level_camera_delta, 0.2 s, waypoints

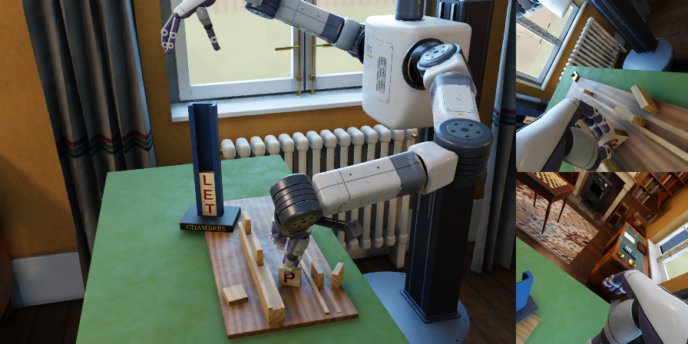R -167 198 1253, 0 100 0, -98 0 -21, 96, tips 15 -12 123, 21 106 124, 4 106 125, -13 107 122, -28 104 102. L 44 553 830, -24 97 7, -26 0 -96, 14, tips 16 -34 123, 23 -62 125, 6 -63 124, -10 -40 65, -21 -39 59. Camera 607, -1 39 92, 100 3 0

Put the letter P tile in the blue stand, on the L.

R500500500 L500508500500500500488t501490497i499505499m500505499r500500497l501500497
